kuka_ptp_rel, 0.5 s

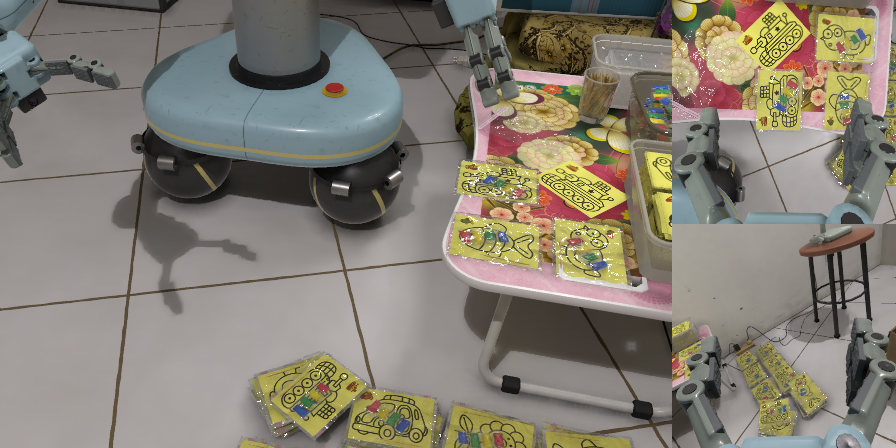R joints 27 -2 70 89 -58 95, 610 -27 495, 51 86 -8, 82 -51 -24, 104. L joints -12 20 125 -12 -96 -80, 288 415 423, 5 48 -88, 100 0 5, 104. Torso joints 132. Camera 1100 376 832, -74 -18 -65, -23 97 0

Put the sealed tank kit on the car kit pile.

R: PTP_REL {A1 0.80, A2 -0.11, A3 3.87, A4 -0.73, A5 -0.10, A6 1.13}
L: PTP_REL {A1 0.43, A2 1.06, A3 1.98, A4 0.34, A5 0.77, A6 1.74}
L: GRIP(104.0)
SET_torso({t1 -45.9})
